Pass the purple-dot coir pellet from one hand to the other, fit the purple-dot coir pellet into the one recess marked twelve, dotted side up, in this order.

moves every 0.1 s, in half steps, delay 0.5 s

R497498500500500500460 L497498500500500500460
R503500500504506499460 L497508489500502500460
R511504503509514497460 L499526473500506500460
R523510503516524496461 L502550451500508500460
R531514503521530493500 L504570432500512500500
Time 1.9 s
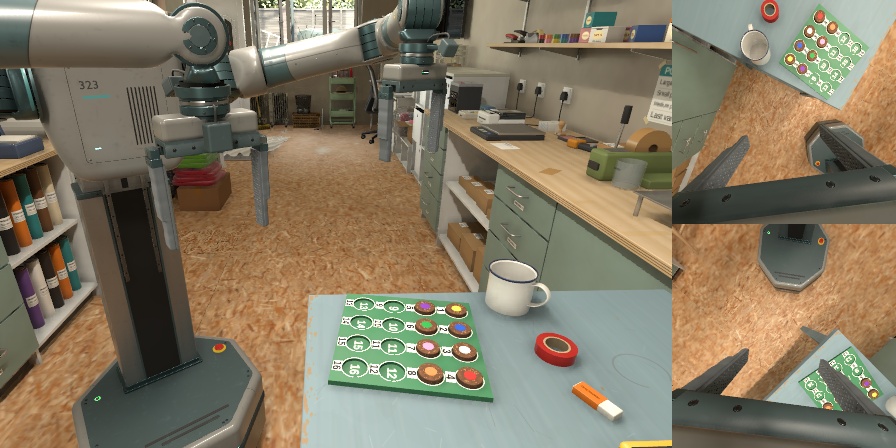C523 R457564390500600500581500559128e375496367 L538552460500600500419500441128e527497544

R538516502523536492500 L506582419499514499500
R541516502526538492500 L507588415499516499500
R541516502527540491500 L506588414499516499500e503526408
R542516503527540491500 L507590412499516499500
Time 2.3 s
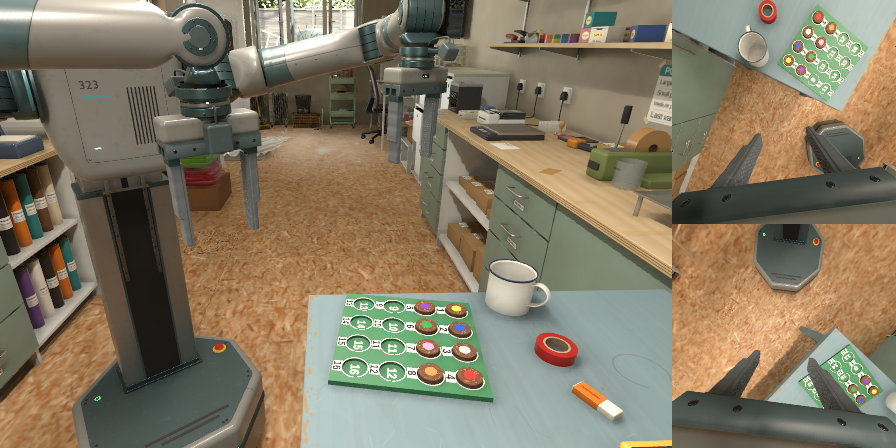C523 R458565391501600503583498555072e375497367 L538554458500600500418500442066e527497542

R541516502527540491500 L506590411499516499500
R544514502527540491500 L506592411499516499500
R544514502527540491500 L506594414499514499500
R544516502526540492500 L507596418499514499500
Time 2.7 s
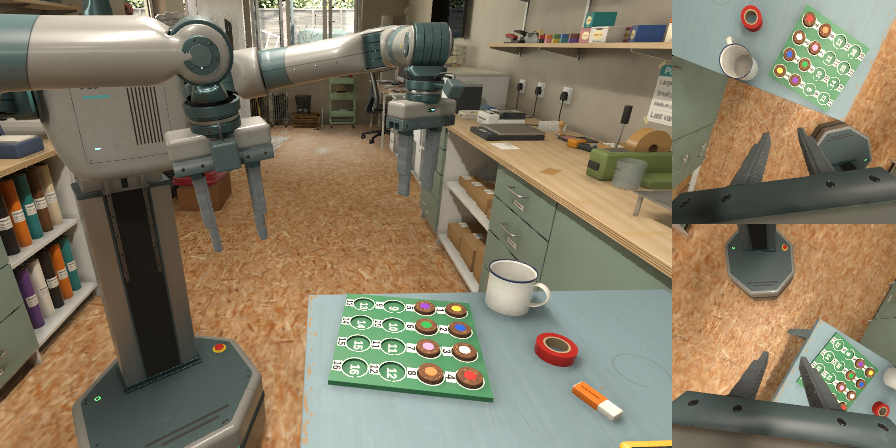C523 R465568391507599516593488536056e376502366 L540569444499600500414500449049e528501531

R542514501526542492500 L505594428497512497500
R542514501526542492500 L504592441497510497500
R544512499527542491500 L501580460497508497500
R544514499527540491500 L500566480499504499500
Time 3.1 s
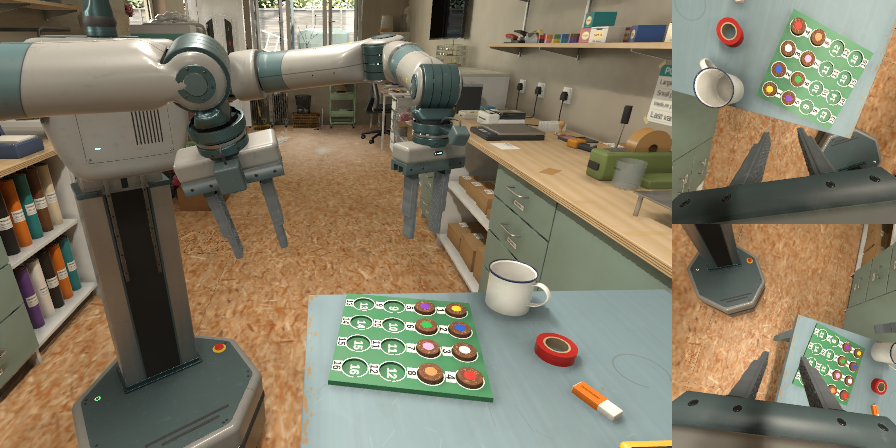C523 R473571391517594529597479510056e376509365 L541585429499600501409500458049e528506515

R545512498526540489500 L500542494
R544514499526540489500 L497522500
R544512496527540491500
R544514496527540491500
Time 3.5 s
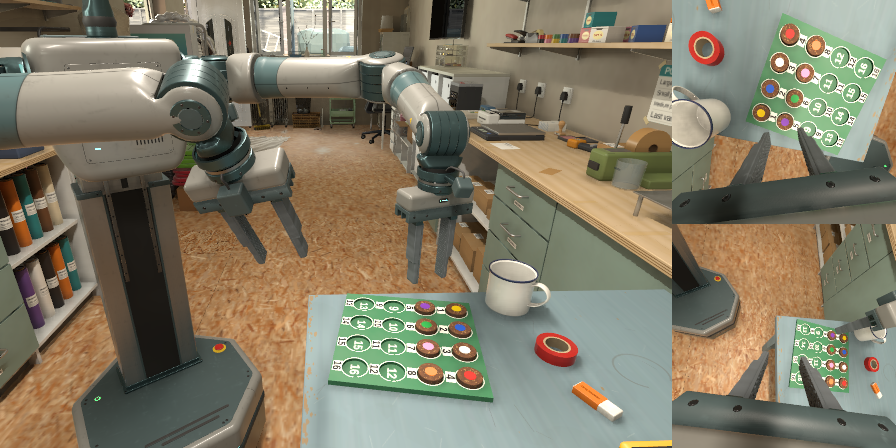C523 R480573391527589537596476486056e376516365 L542599418499600501407500463049e526515500

R545512495527540491500e499532501
R544512496526540492500e497534503 Le499496490
R544512496526540492500e497532503
R543512495526542492500
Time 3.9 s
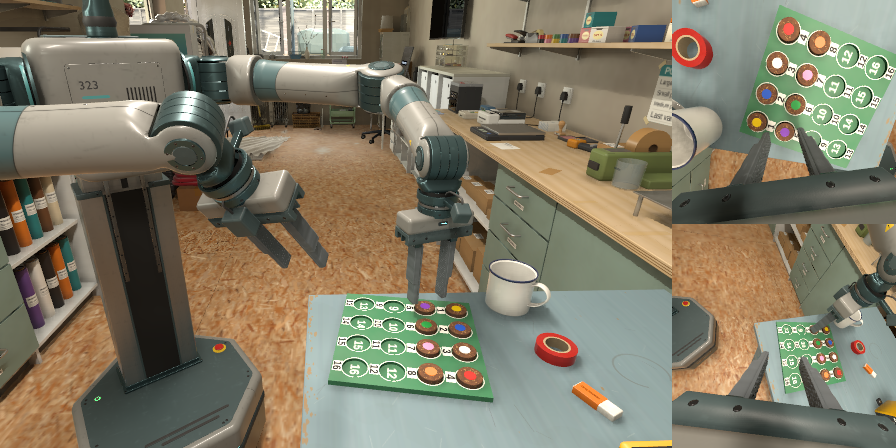C523 R489576391543580542587476457056e374523364 L543609415500600500406500465049e525521497

R544512494527542491500
R544512494527542491500
R541512494526538489500
R538510494524536490500
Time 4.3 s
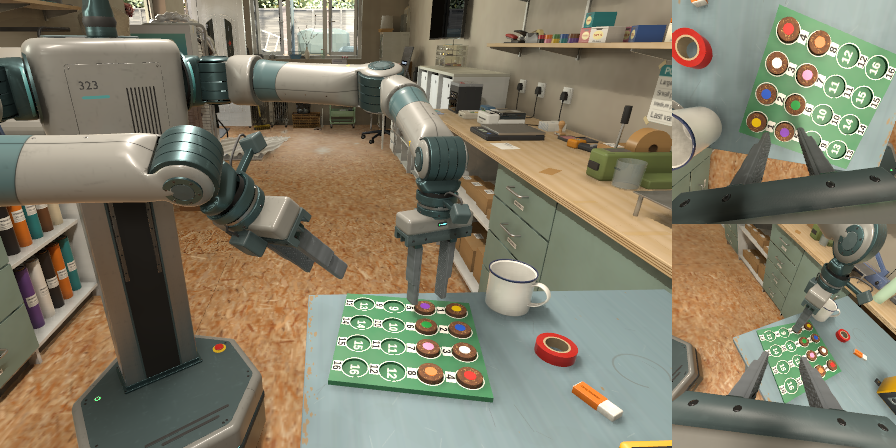C523 R497579390557571542573481434056e373529364 L543609415500600500406500465049e525521497

R533508493520532492500
R527508496517526495500
R517504497511518495500
hold
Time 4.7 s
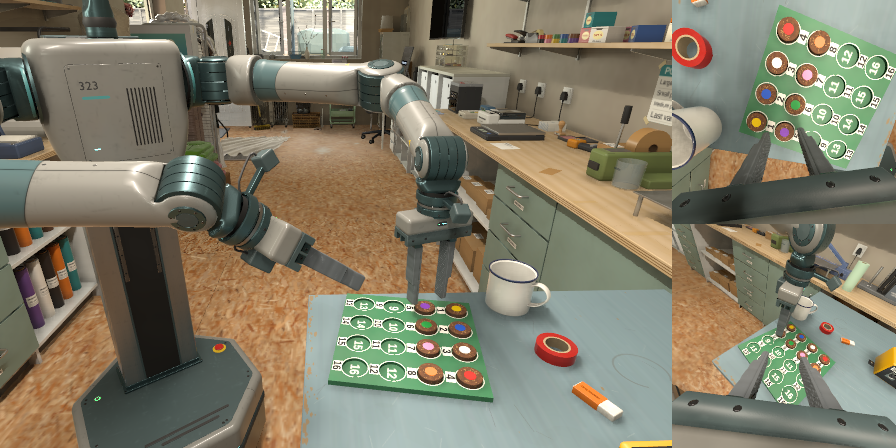C523 R505582389570562537554490416056e373534364 L542609415500600500406500465049e525520497

R500498500501504499500
R497496500
hold
hold
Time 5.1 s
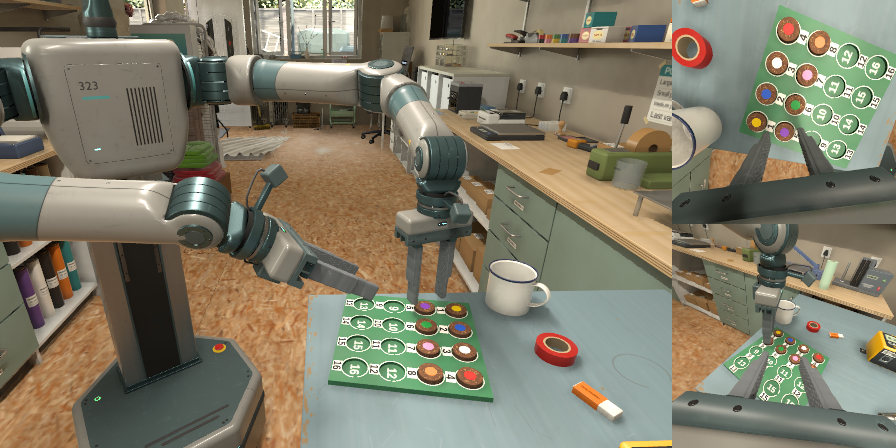C523 R511583388578554531538499407056e373537365 L543609415500600500406500465049e525520497

hold
hold
R494496500 L496494501
hold
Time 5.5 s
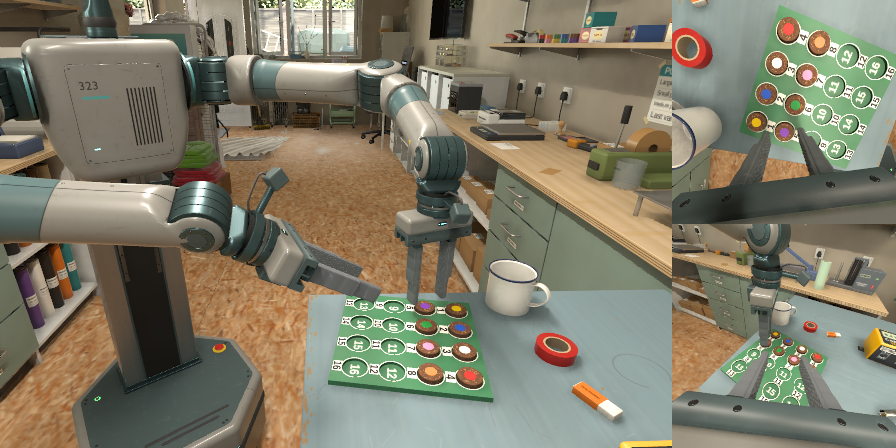C523 R512584387579553529535500406056e373537365 L542609415500600500406500465049e525520497

L496494501
L496496501
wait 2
L497508500
L497518497
L497526497
R497498503 L499524499
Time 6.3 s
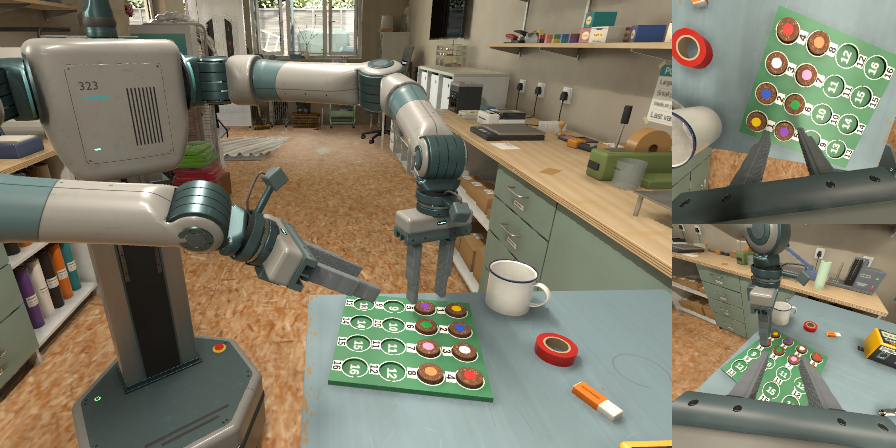C523 R512584387579553529535500406056e373537365 L542609415500600500406500465049e525520497

L499518501
L499512501
L497506500
R496496501
hold
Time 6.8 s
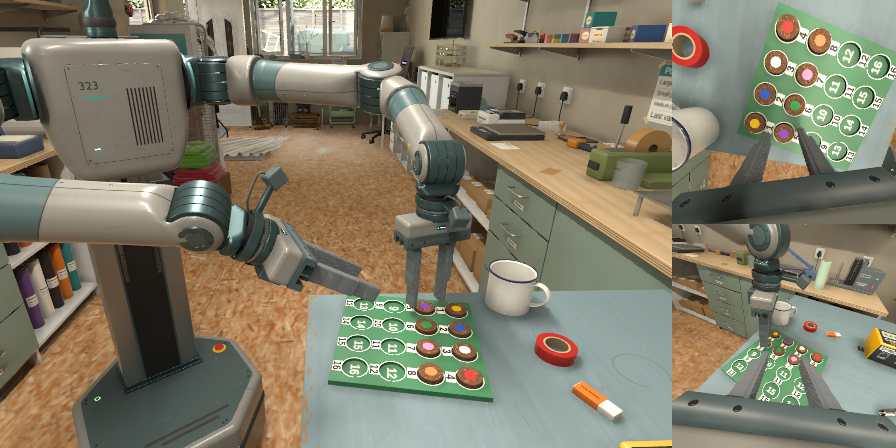C523 R512584387579553529535500406056e373537365 L542611415500600500406500465049e524521496

hold
L496496501500500500483
hold
hold
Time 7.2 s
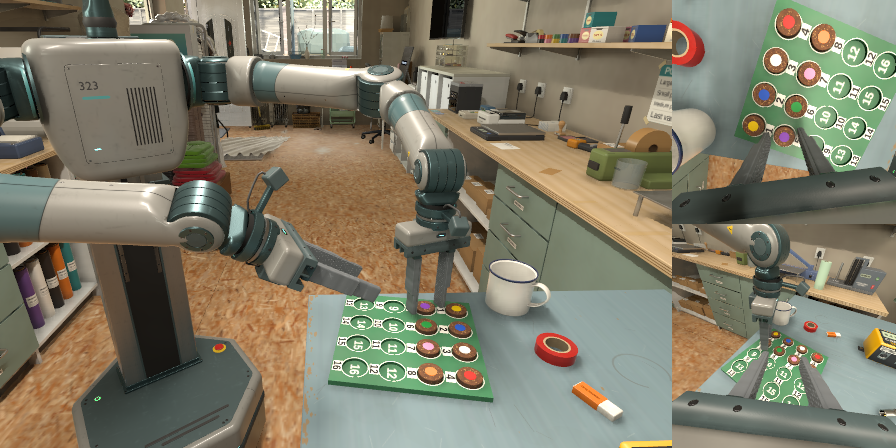C523 R512584387579553529535500406056e373537365 L542614415500600500406500465049e524523495

hold
L499496501500500500495
hold
hold
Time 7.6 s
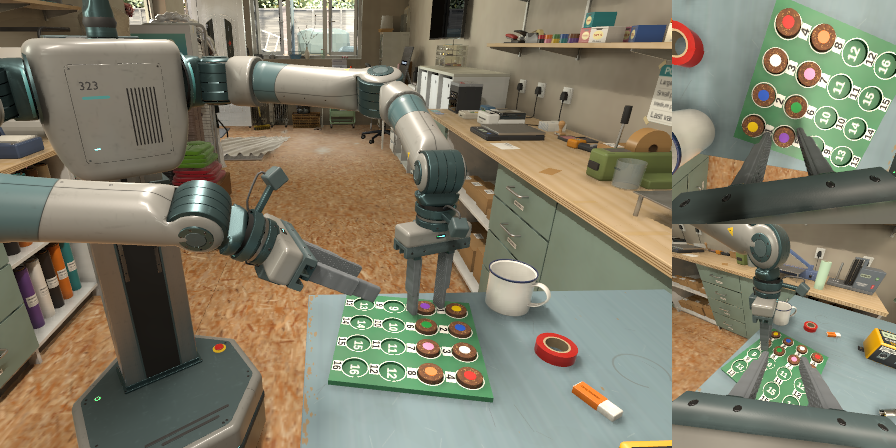C523 R512583387579553529535500406056e373537365 L542615415500600500406500465037e524523495

hold
L497486500
L497470500
L493448496
R499498501 L490434487
R508506506 L477436461
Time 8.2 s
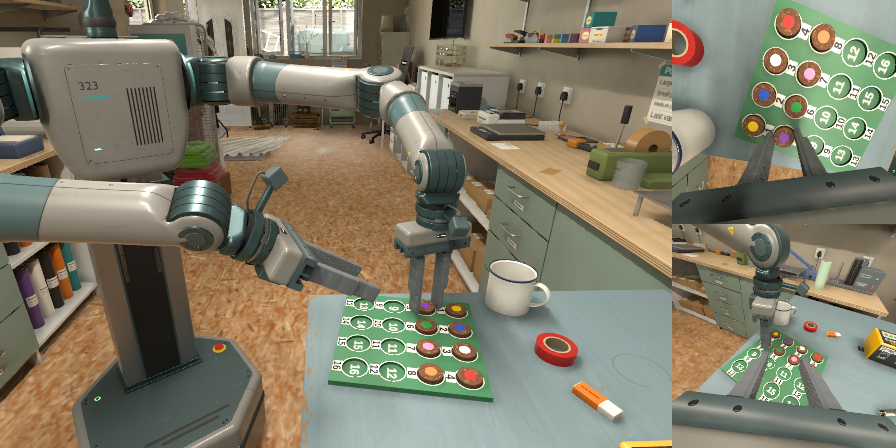C523 R512583387579553529535500406056e373537365 L542614415500600500406500465037e524523495

R522516512 L463448433
R539528518 L453470414
R551534521 L455482413
R551534521500502500500 L462490429
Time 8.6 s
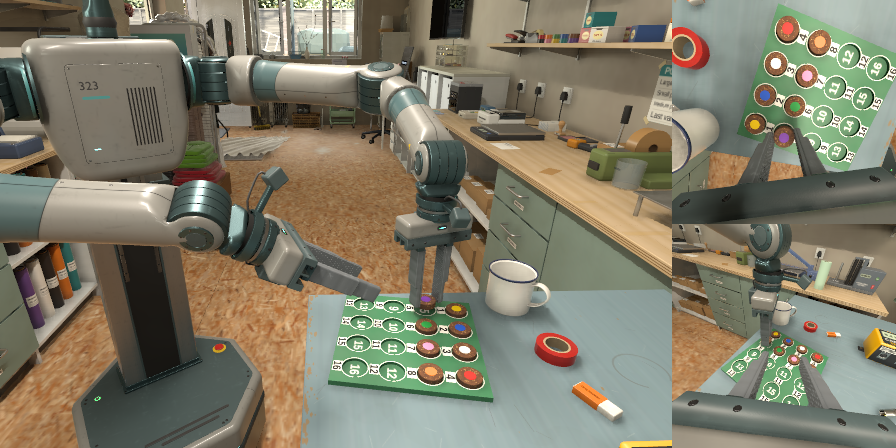C523 R512583387579553529535500406056e373537365 L542609414500600500406500465037e524521496

R541528519 L471494447
R524516513 L481496471
L487496487
R500500503 L494496497
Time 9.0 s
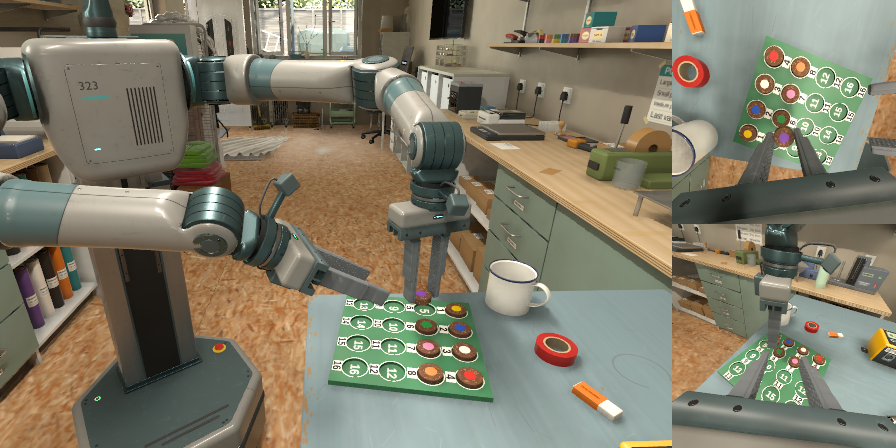C523 R517587389579553530535500406056e377539367 L537601403499600500406500465037e521518488

hold
hold
R507504504
R520512509501500499500
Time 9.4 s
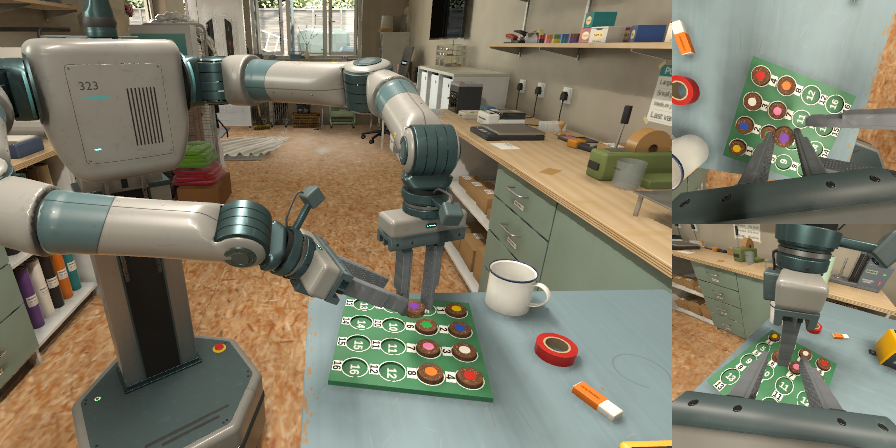C523 R524592392579553529535500406056e385543373 L532601395500600500406500465037e516518478

R531520515
R537522515
R535520513
R529518513
R521510510
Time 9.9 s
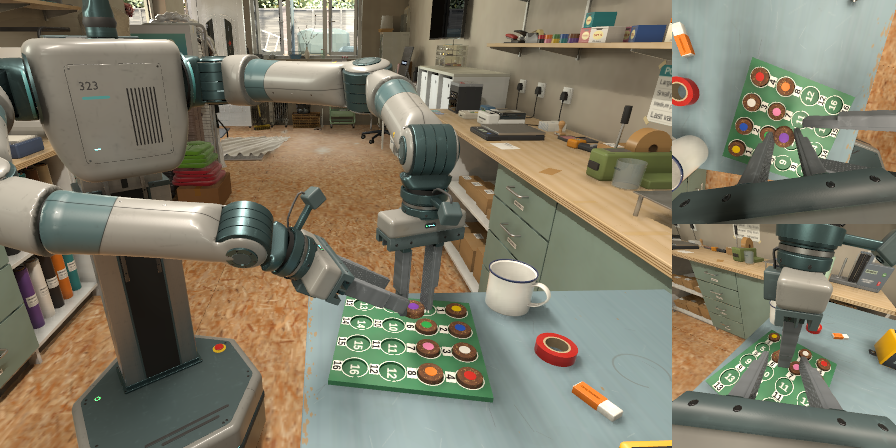C523 R524592392579553529534500406056e386544373 L532601394500600500406500465037e516518477

R513508507
hold
hold
hold
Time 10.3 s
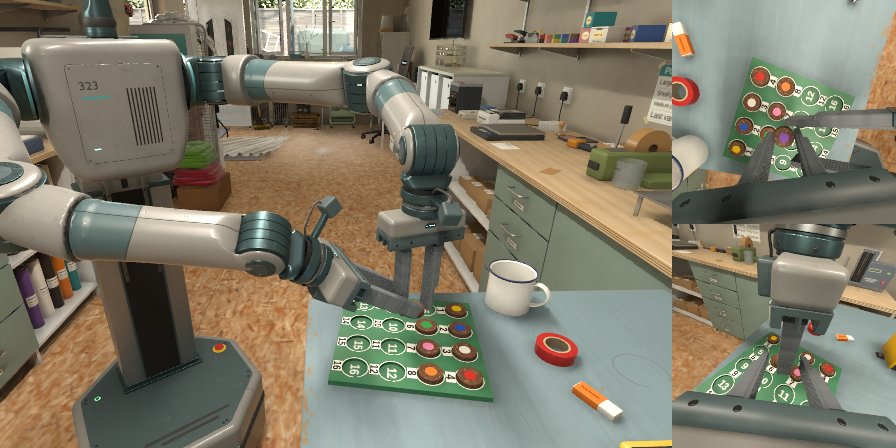C523 R530596394579553530535501406056e392548380 L532601394500600500406500465037e516518477

R497496503499500499476
hold
hold
R496496501500500500500
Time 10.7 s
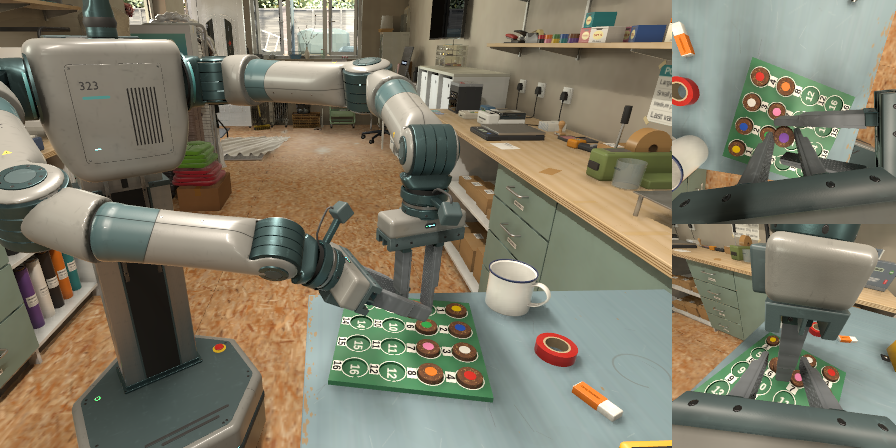C523 R534598395580553530535501406056e395550383 L532601394500600500406500465037e516518477

R496496501
R496496501500500500495
hold
hold
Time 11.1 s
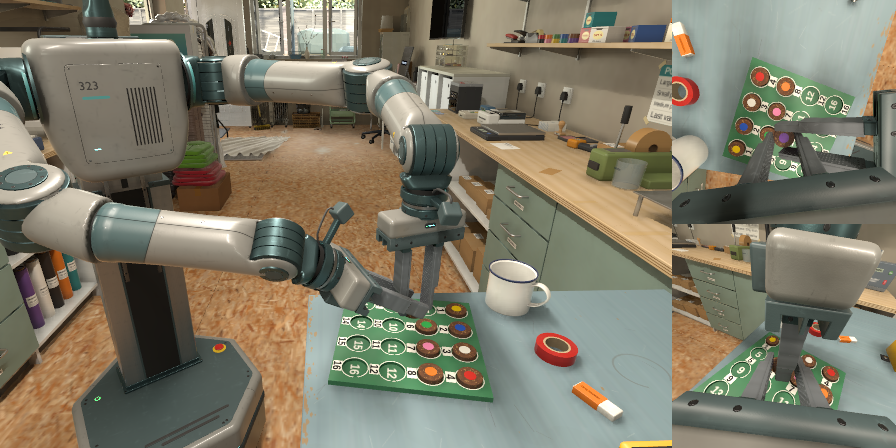C523 R534598395580553529534500406037e396550383 L532601394500600500406500465037e516518477

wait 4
L497498500499500499527
hold
hold
hold
R496496501 L496484501
L496458501e496480493
L501428504e496460493
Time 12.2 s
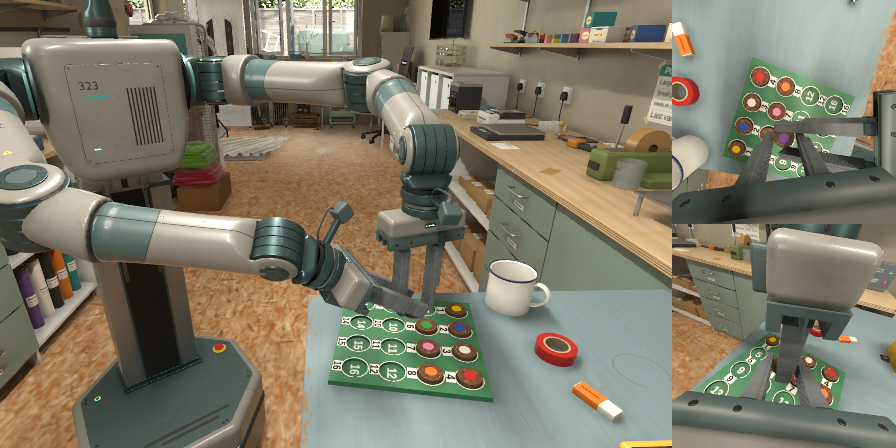C523 R534598395580553529534500406037e396550383 L532601394500600500406500465057e516518477

L510402507e496448493
R492496494 L525396512e496454496
R486498483 L542398518
R479502470 L548418521
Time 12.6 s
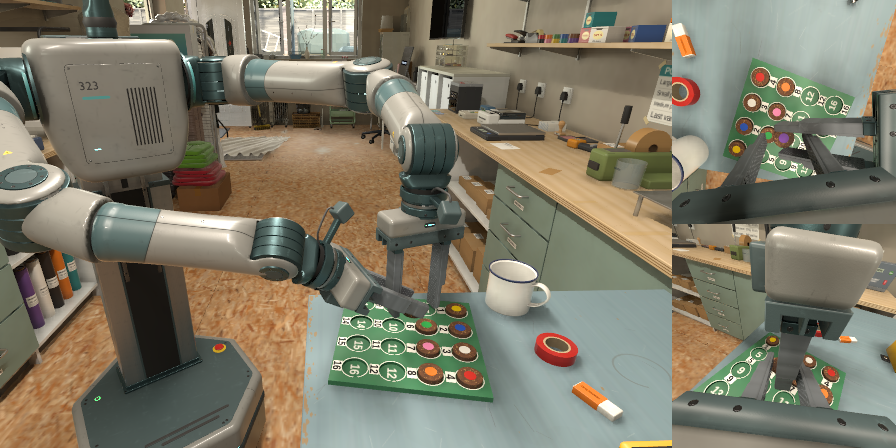C523 R534598395580553529535500406037e396550383 L532600394500600500406500465064e516518478

R477502464 L539444518
R477500461 L525464509501502499500e495510489
R477502461 L515476507e499550490
R471508450 L510484507e500560489
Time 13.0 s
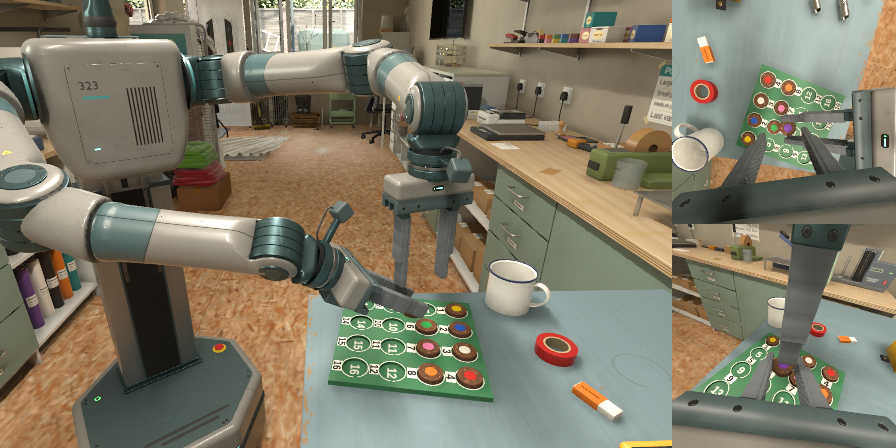C523 R534598395580553529535500406037e395549383 L534587395500600500406500465064e516510479

R463516433 L508492509500498500500
R460528433
R466538444
R476540467
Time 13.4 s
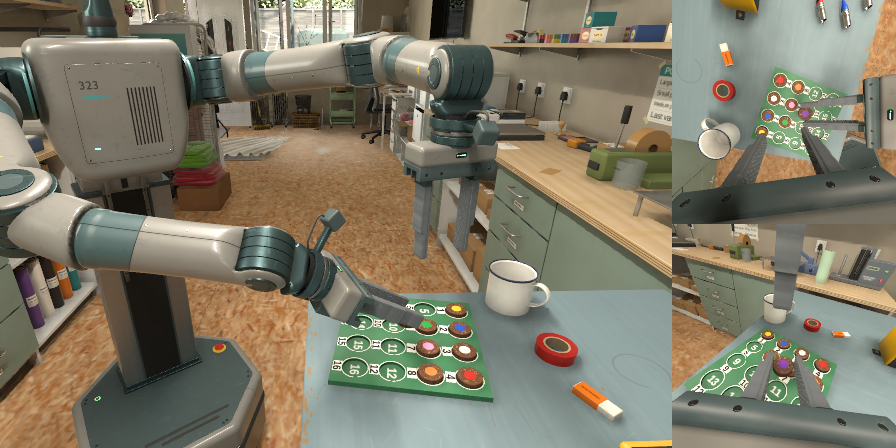C523 R530599389580553529535500406037e393551381 L542575398500600499406500466064e517506480

R488536484
R494524497
hold
hold
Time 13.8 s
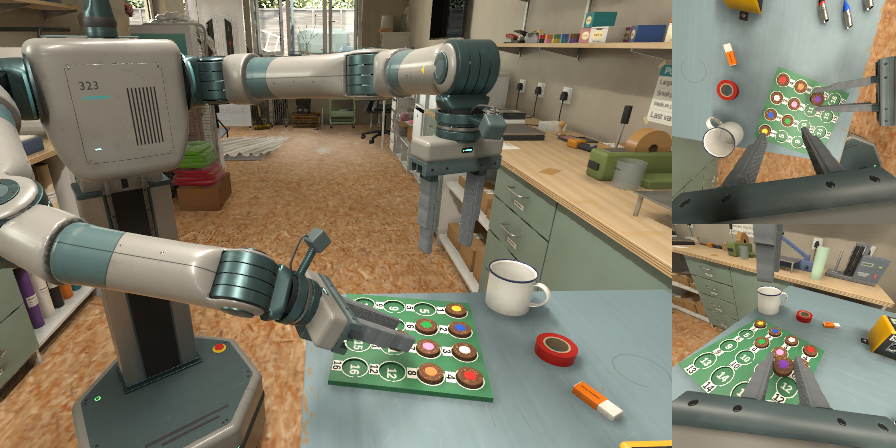C523 R525603378580553530535500406037e389553379 L544574399500600500406500465064e517513480

hold
hold
R497500500
R497504500
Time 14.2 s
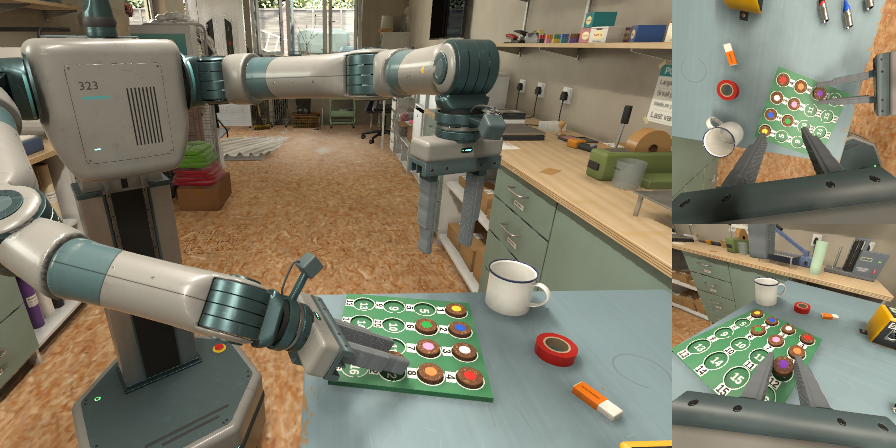C523 R523609375580553530535500406037e389557381 L544574399500600500406500465064e517513481

R496508501
R496508501
R496506501
R496506501
R496504501
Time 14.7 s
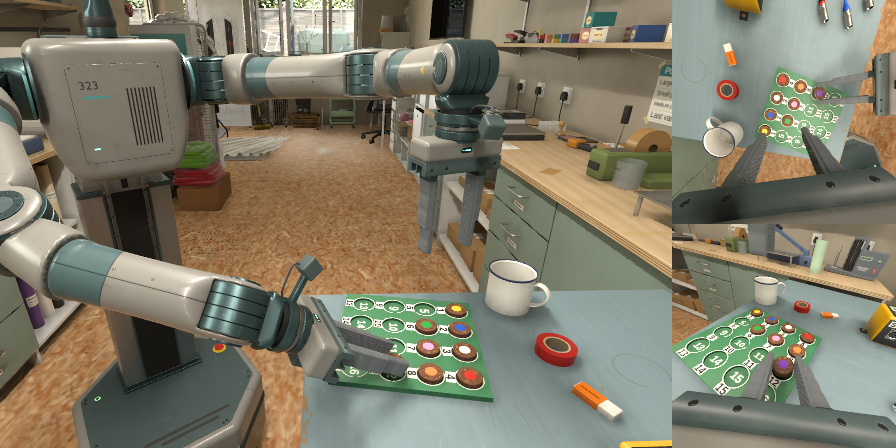C523 R523609375580553529534500406037e389558381 L544574399500600500406500465064e517513480

R496502501
R496500501
hold
hold
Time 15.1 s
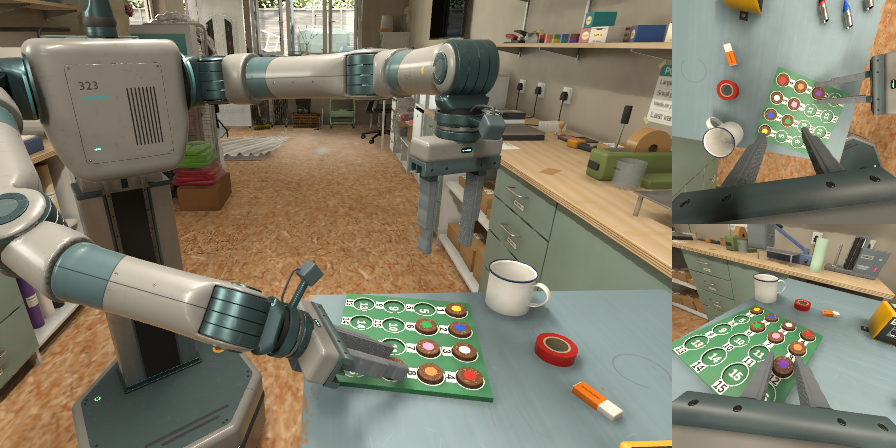C523 R523611375580553529535500406037e390559382 L544574399500600500406500465064e517513480

R496496501500500500512
hold
hold
hold
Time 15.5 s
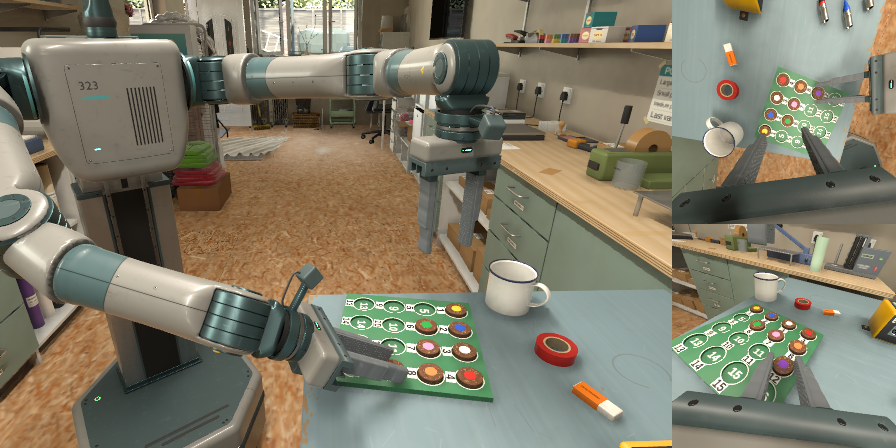C523 R523612375580553529535500406037e390559383 L544574399500600500406500465064e517513480

R496494501
R494480503
R492462500
R475440494
R456430487
R431430478
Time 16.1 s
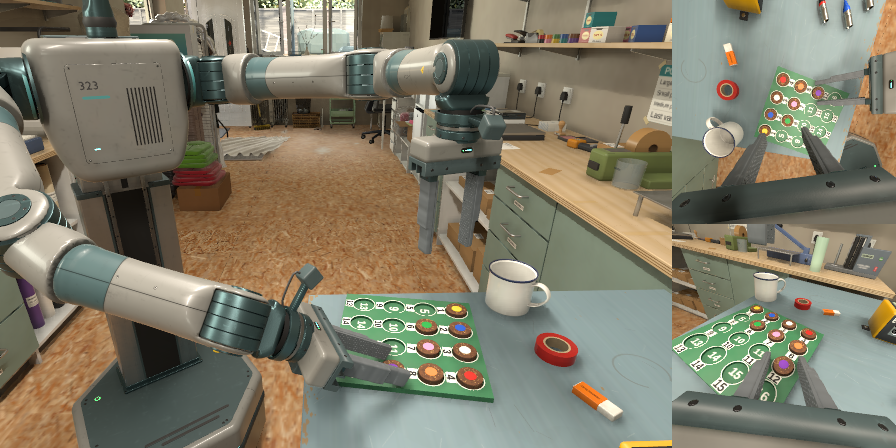C523 R523612375580553529535500406049e390559383 L544574399500600500406500465064e517513480

R418432473
R418442473
R431452478
R455470488
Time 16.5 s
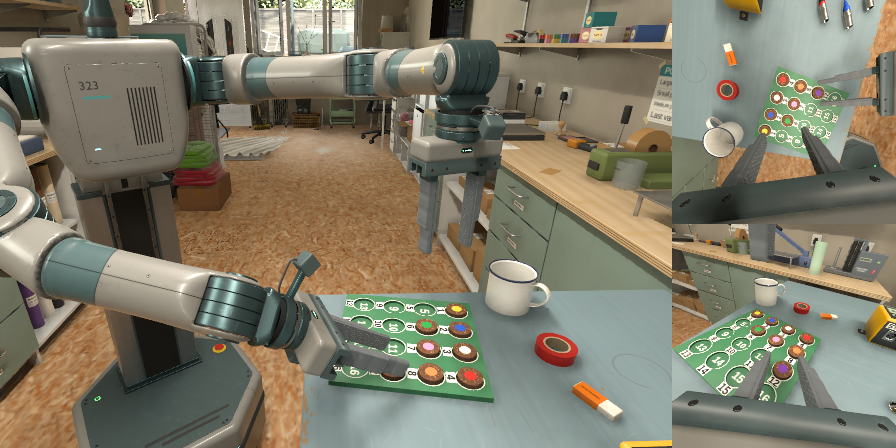C523 R521606374580553529534500406049e388557380 L544574399500600500406500465064e517513480

hold
hold
hold
hold
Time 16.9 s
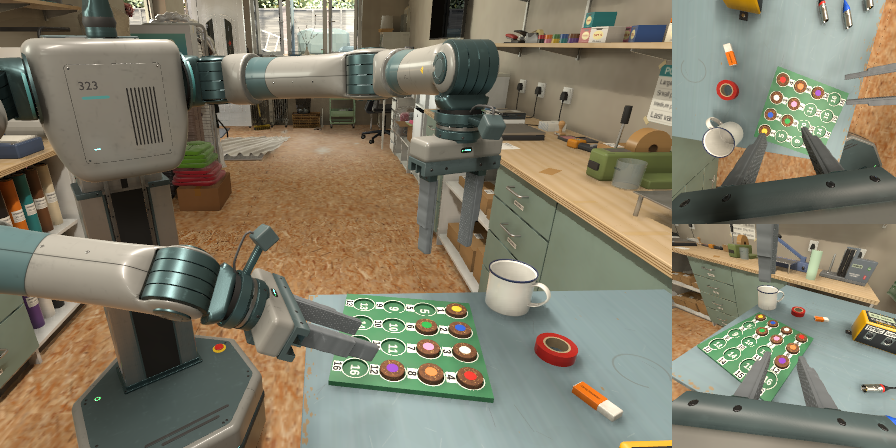C523 R509595369580553529534500406049e373551368 L543574399500600500406500465064e517513480

hold
hold
hold
hold
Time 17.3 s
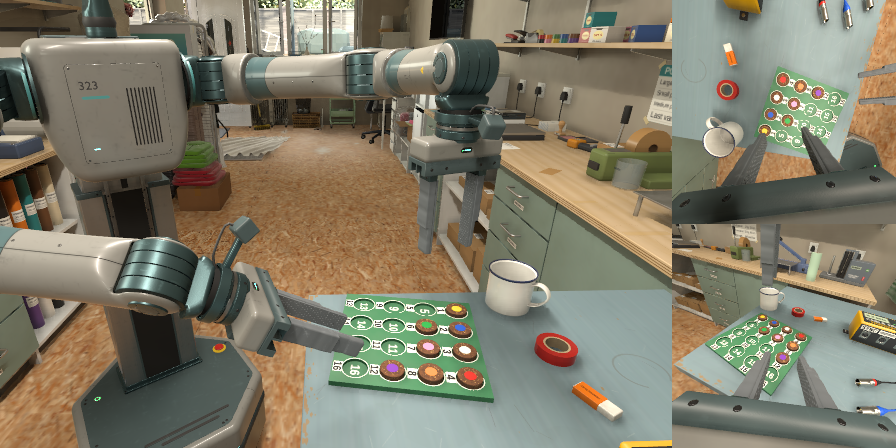C523 R505593368580553529534500406049e367549365 L544574399500600500406500465064e517513481

hold
hold
hold
hold
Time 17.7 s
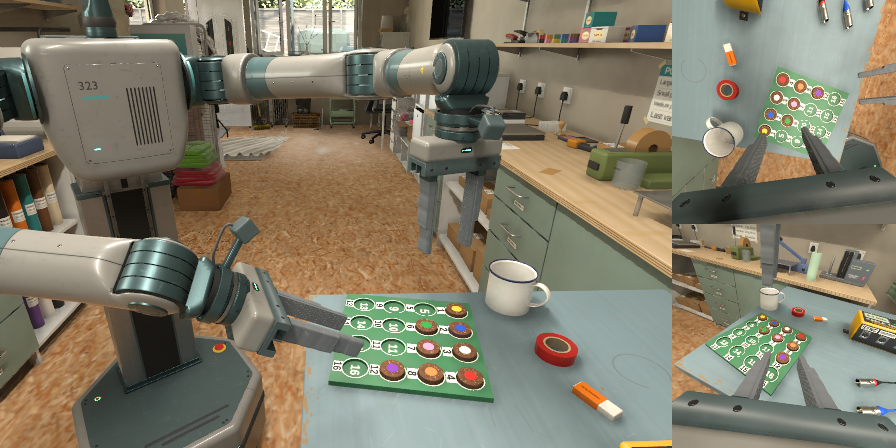C523 R505593368580553529535500406049e368549365 L543574399500600500406500465064e517513480

hold
hold
hold
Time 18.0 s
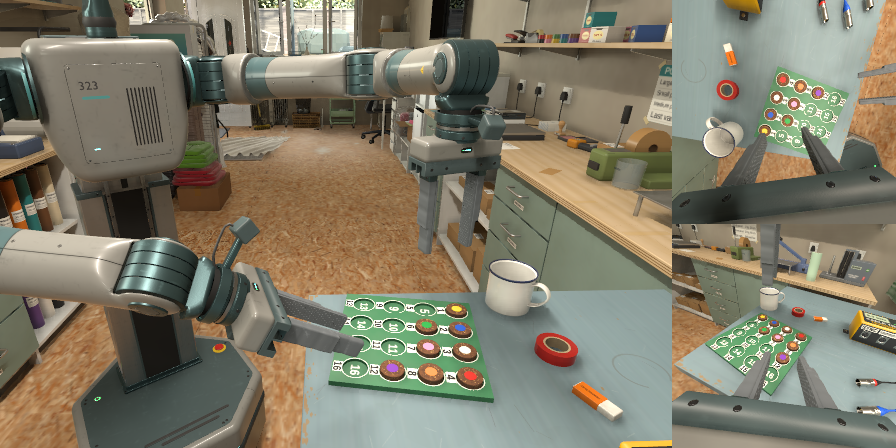C523 R505593368580553529535500406049e368549365 L544574399500600500406500465064e517513480

hold
hold
hold
hold
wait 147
done
